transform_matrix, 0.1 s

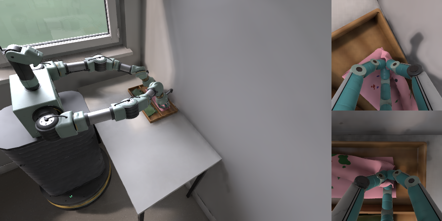R 750 -124 814, 42 1 -91, -43 -88 -21, 0, tips 0 -5 147, 6 4 148, -8 7 148. L 769 91 812, 53 2 -85, 85 2 53, 1, tips 0 8 147, 7 -6 147, -6 -7 146. Base. Camera 167 -871 1788, 42 53 -73, 85 -52 11
right matrix: 0.797 -0.431 0.422 0.750 -0.480 -0.877 0.012 -0.124 0.365 -0.212 -0.906 0.814; gripper: 0.000; thumb: 0.000 -0.005 0.147; index: 0.006 0.004 0.148; middle: -0.008 0.007 0.148
left matrix: -0.023 0.848 0.530 0.769 1.000 0.018 0.016 0.091 0.004 0.530 -0.848 0.812; gripper: 0.001; thumb: 0.000 0.008 0.147; index: 0.007 -0.006 0.147; middle: -0.006 -0.007 0.146
base: 0.000 0.000 0.000

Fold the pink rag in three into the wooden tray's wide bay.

right matrix: 0.797 -0.431 0.422 0.748 -0.480 -0.877 0.012 -0.124 0.365 -0.212 -0.907 0.817; gripper: 0.011; thumb: 0.000 0.011 0.139; index: -0.012 -0.007 0.135; middle: 0.012 -0.007 0.135
left matrix: 0.012 0.853 0.522 0.768 1.000 -0.021 0.012 0.091 0.021 0.522 -0.853 0.816; gripper: 0.002; thumb: 0.000 -0.006 0.139; index: -0.010 0.005 0.136; middle: 0.009 0.005 0.136
